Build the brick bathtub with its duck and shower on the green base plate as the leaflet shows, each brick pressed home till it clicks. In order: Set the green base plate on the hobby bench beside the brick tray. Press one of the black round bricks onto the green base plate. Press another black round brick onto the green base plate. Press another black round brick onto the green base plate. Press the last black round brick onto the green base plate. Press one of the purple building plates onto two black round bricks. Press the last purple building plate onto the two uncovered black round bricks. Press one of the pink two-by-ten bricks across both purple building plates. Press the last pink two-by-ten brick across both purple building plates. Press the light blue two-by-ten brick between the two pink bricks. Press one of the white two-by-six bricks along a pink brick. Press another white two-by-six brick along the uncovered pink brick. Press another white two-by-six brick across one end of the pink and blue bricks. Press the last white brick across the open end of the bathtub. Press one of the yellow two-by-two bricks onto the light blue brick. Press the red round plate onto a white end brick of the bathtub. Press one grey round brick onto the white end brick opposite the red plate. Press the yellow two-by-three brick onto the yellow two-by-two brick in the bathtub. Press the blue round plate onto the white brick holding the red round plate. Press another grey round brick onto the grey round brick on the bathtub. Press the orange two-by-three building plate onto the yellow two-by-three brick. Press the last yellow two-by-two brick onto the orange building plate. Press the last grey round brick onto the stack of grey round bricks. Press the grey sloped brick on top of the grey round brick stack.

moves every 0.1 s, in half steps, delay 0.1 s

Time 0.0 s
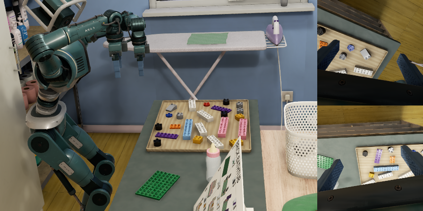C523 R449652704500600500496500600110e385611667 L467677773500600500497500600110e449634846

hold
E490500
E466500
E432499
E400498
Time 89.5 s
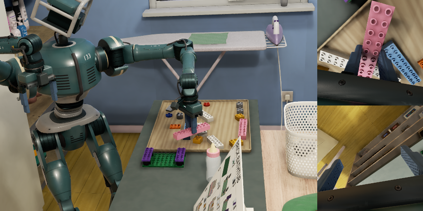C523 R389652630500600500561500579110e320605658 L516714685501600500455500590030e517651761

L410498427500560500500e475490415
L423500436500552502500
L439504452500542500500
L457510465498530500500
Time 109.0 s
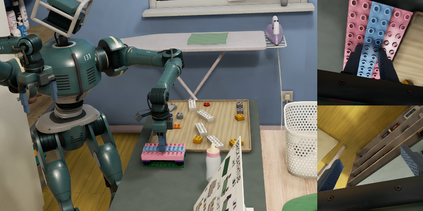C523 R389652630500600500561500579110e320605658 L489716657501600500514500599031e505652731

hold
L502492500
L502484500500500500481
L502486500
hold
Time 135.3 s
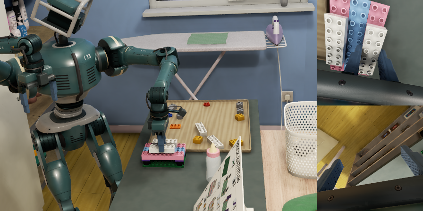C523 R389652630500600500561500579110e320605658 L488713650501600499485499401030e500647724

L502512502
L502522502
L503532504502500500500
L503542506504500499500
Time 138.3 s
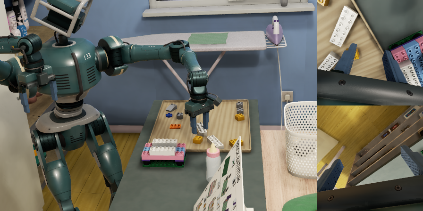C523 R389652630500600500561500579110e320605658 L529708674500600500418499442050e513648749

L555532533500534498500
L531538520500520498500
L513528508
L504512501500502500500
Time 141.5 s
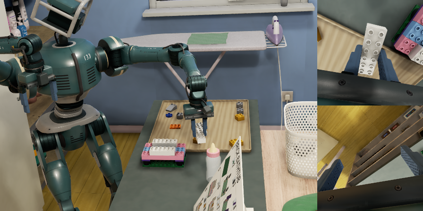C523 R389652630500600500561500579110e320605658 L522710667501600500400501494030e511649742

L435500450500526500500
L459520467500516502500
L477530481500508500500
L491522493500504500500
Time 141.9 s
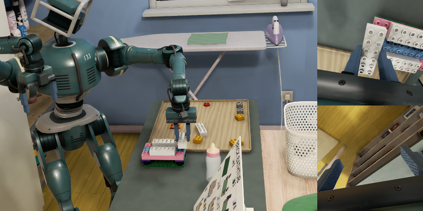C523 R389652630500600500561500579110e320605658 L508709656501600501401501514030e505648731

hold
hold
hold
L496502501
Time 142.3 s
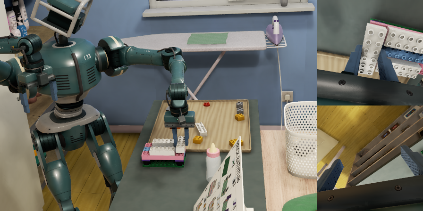C523 R389652630500600500561500579110e320605658 L507712655501600500401501515030e504650730

L492506501500500502500
L492508501
L498510500
L500522502
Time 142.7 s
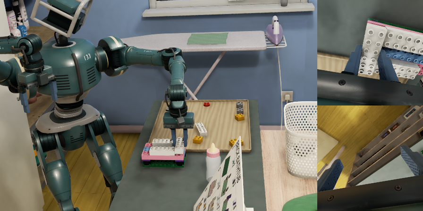C523 R389652630500600500561500579110e320605658 L505713655500600501401500515030e504650730

L501532504502500500500
L501538506504500501500
L501546506
L501550508506500501500
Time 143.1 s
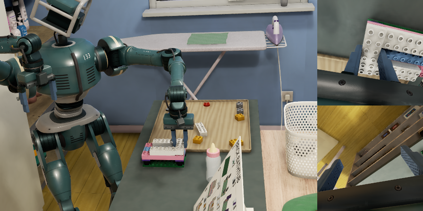C523 R388651631500600500561500579110e320605658 L505714655500600500401500516030e504651730

L501552508
L501548508
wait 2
L501524504504500501500
L500504502500500500500
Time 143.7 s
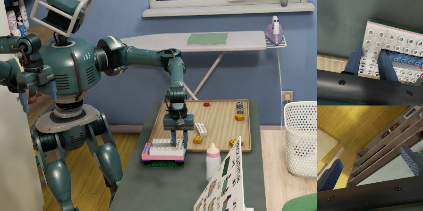C523 R388652631500600500561500579110e320605658 L505715655500600500401500516030e504652730

L500500500
L500500500500500500511
hold
hold
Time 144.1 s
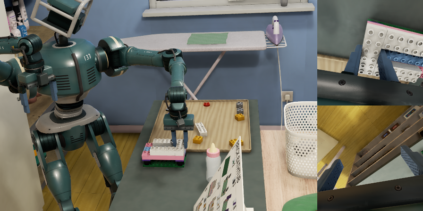C523 R389652630500600500561500579110e320605658 L506715655500600500401500515034e505652731

hold
L500496500
L500474502
L503450506500498500500
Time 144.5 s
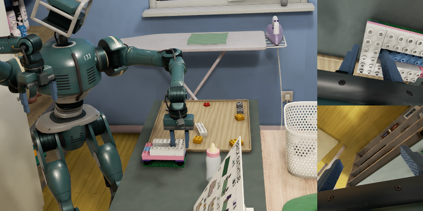C523 R389652630500600500561500579110e320605658 L505714655500600500401500516041e505651731

L512444531500494500500
L524454559500490500509
L538480592500486502500
L545506611500484502500
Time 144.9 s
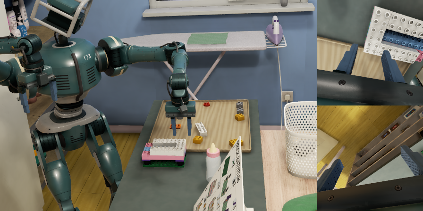C523 R389652630500600500561500579110e320605658 L509704664501600500401501510050e508646737

L548520621500482500500
L549522623500482500500e528504621
L549522623502482502500
L548520619502482502500
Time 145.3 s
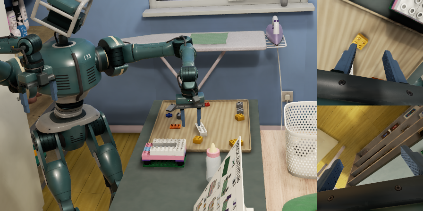C523 R389652630500600500561500579110e320605658 L520707689500600499400500497050e516647762

L544522605500484500500
L536524586500486500500
L524532561502490500500
L515536538
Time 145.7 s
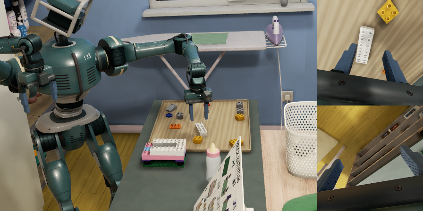C523 R389652630500600500561500579110e320605658 L528712710500600499401500486050e517650783

L506526517500498500500
hold
L500500500
hold
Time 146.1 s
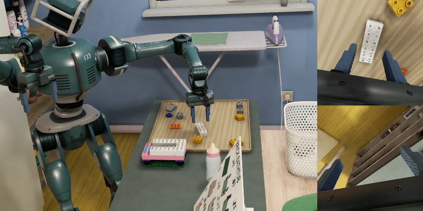C523 R389652630500600500561500579110e320605658 L530717713500600499401500485050e516652788

hold
hold
L500500498
hold
L500500498
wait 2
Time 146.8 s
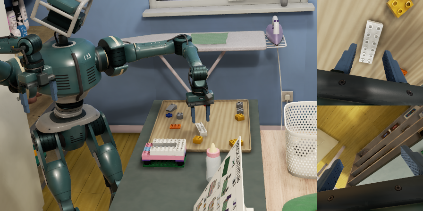C523 R389652630500600500561500579110e320605658 L530716713500600500401500485050e516652787

hold
L500518500
L500536500502500498500
L502548502
L502546502
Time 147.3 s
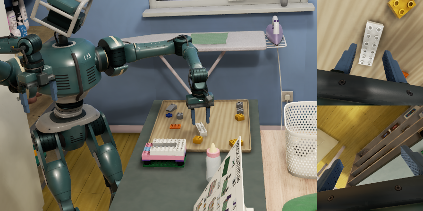C523 R389652630500600500561500579110e320605658 L529720713500600500401500485050e517653787

L500530500
L500512500
hold
L500500500500500500469
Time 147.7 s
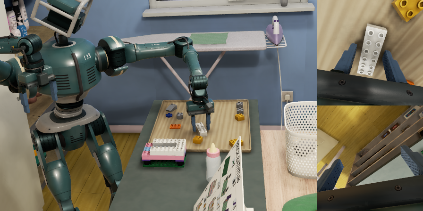C523 R389652630500600500561500579110e320605658 L530727713501600500401501485050e517655786

hold
hold
hold
hold
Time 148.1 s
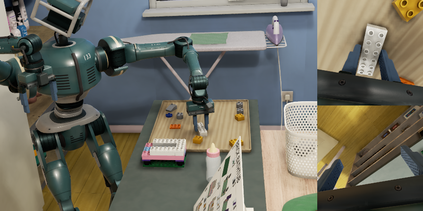C523 R389652630500600500561500579110e320605658 L530727713501600500401501485031e517655786

hold
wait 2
L493480495
L484462486500502500500
L470450472500504500500
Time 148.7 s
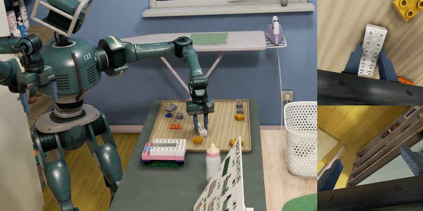C523 R389652630500600500561500579110e320605658 L529725712501600500401501485030e517654786

L456450459500508500500e502478471
L440448441500510500500
L426444429500512500500
L417444422500512502500
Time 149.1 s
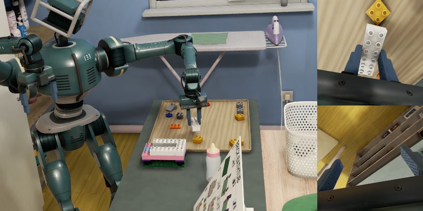C523 R389652630500600500561500579110e320605658 L521715704501600500401501490030e517650780

L415450421500512502500
L415456419500514500500
L414462417500514500500e481472406
L412472417500514500500e473472401
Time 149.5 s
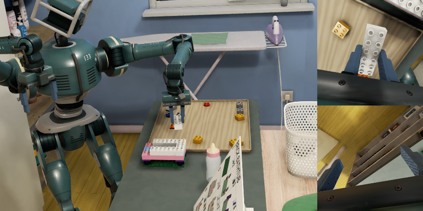C523 R389652630500600500561500579110e320605659 L503704688501600500400501499030e516646762

L410482415500514500500
L410500415500514500500
L415516419498512500500
L433536438498510500500
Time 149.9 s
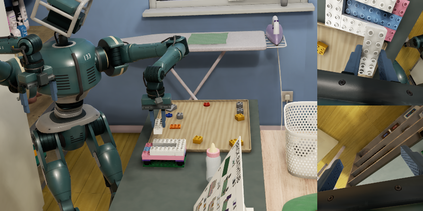C523 R389652630500600500561500579110e320605658 L483700670501600501400501509030e509642741

L456546459498508500500
L479550479
L490544489
L497526496
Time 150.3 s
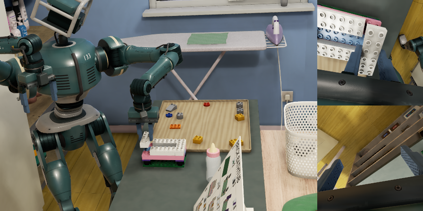C523 R389652630500600500561500579110e320605658 L473709660501600500401501515030e503646729

hold
hold
hold
hold
L504502501
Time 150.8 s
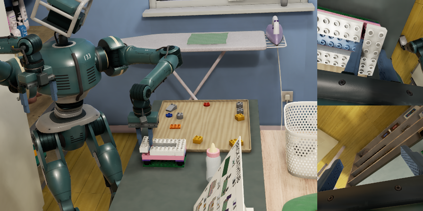C523 R389652630500600500561500579110e320605658 L472712660501600500401501515030e503648729

L506504501
L508506501
L508506501500500502500
L504506501
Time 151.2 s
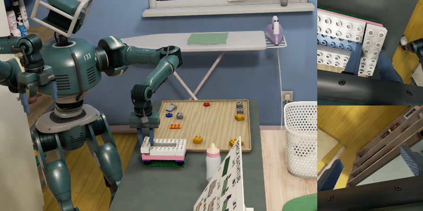C523 R389652630500600500561500579110e320605658 L474713660501600500401501515030e503648729

L502510500
L500522502
L501534504502500500500
L501542506504500499500
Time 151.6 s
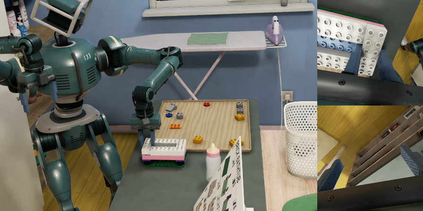C523 R389651630500600500561500579110e320605658 L474714660500600500401500515030e504649729

L503550508506500501500
L503554508
L503552508
hold
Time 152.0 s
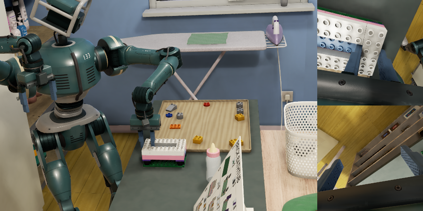C523 R388651631500600500561500579110e320605658 L474715660501600500401501515030e503650729

hold
L501526504504500501500
L500506500500500502500
L500500500
L500500500500500502511
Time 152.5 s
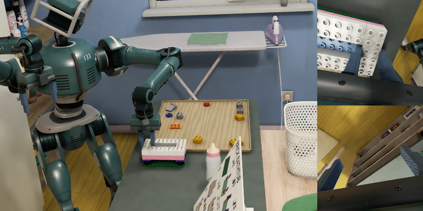C523 R389652630500600500561500579110e320605658 L474715660500600500401500515030e503650729

hold
hold
hold
L498494500
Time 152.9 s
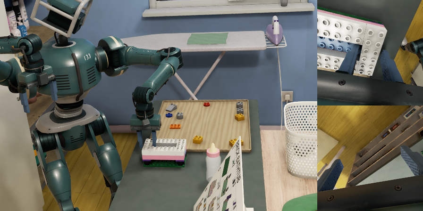C523 R389652630500600500561500579110e320605658 L474715660500600500401500515041e504650729

L500474500
L504454503500502500500
L525448521500508500500
L550454540500516500509e527474549
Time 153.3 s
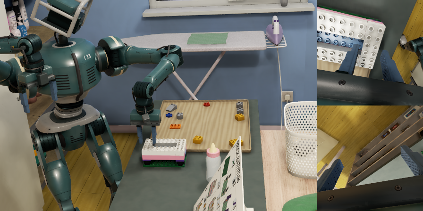C523 R389652630500600500561500579110e320605658 L475709661500600500401500516041e504647730

L574476559500524500500e538484572
L590498571500528500500
L597510576500530500500
L599512578500530500500
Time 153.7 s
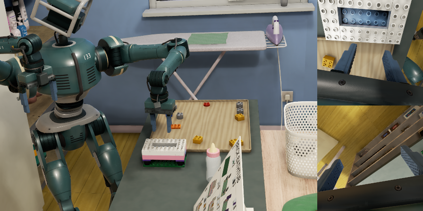C523 R389652630500600500561500579110e320605658 L491705673500600500406500533050e511644744

L597512578500530500500
L597512578500532500500
L597510576502532500500
L599510576502530500500
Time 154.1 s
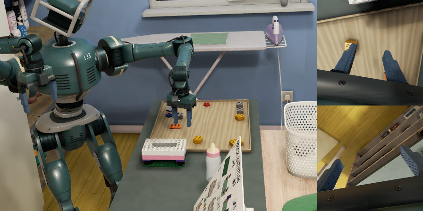C523 R389652630500600500561500579110e320605658 L512707690500600499416500553050e517648763

L599510576500530500500e502506572
L597510578500530500500e499502565
L597510578500532498500
L599512576500532498500
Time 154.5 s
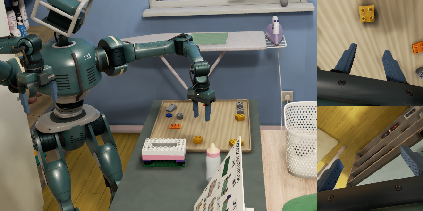C523 R389652630500600500561500579110e320605658 L533709706500600500429500570050e517650778

L599512576500530500500
L597510576500530500500
L597510578500532500500
L597510576500532498500
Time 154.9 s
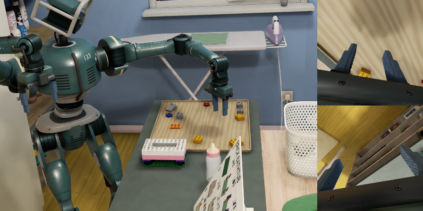C523 R389652630500600500561500579110e320605658 L554711722499600500446500584050e517652787

L586510567500528498500
L572512557500522498500
L554518541500518498500
L538522527502512500500
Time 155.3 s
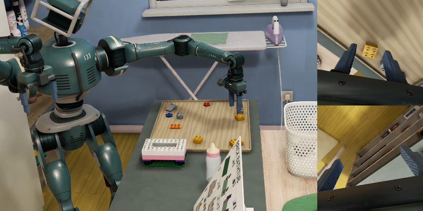C523 R389652630500600500561500579110e320605658 L571714735500600499463500593050e516653788

L520516512502506500500
hold
L500500500
hold
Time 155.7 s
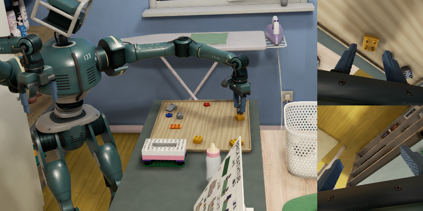C523 R389652630500600500561500579110e320605658 L575716738500600500467500594050e517654786

L500504500
L500522500500500498500
L498542500
L498548500
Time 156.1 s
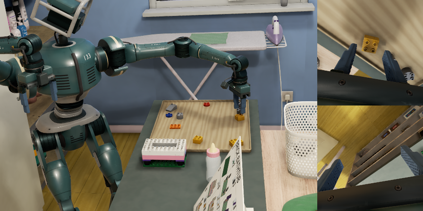C523 R389652630500600500561500579110e320605658 L575719738501600500467500594050e517655786

L500542498
L502524500
L500510500
L500500500
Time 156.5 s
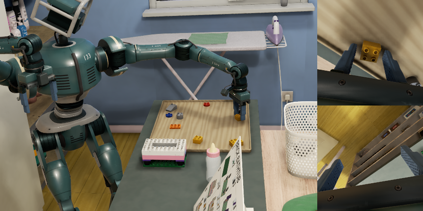C523 R389652630500600500561500579110e320605658 L575727738500600500467500594050e517657785

L500500500500500500469
hold
hold
hold
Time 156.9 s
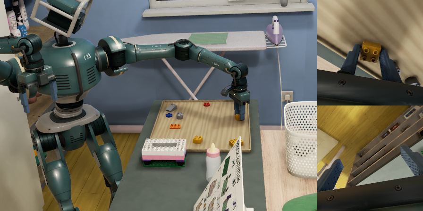C523 R389652630500600500561500579110e320605658 L575727738500600500467500594033e517657785

hold
hold
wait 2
L491482491500498500500e501486504
L479464481500494500500
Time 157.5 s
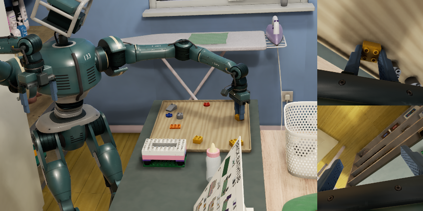C523 R389652630500600500561500579110e320605658 L574726738500600500466500594030e517657785

L461462463500486500500
L445470449500480500500
L426474429500472500500
L412474417500468502500
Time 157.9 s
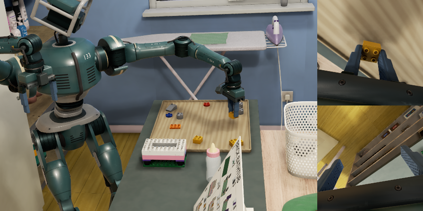C523 R389652630500600500561500579110e320604658 L565719729501600500456500590030e517654787

L405472410500466502500
L405472410500464502500e503486463
L405474410500464500500e504484453
L405474410500464500500e503484443
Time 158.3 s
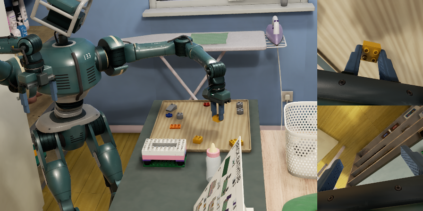C523 R389652630500600500561500579110e320605658 L545713710501600500435500576030e517652782

L405474408498464500500e500484439
L405474410498464500500e497480430
L405472410500464500500e492480424
L405474410500464502500
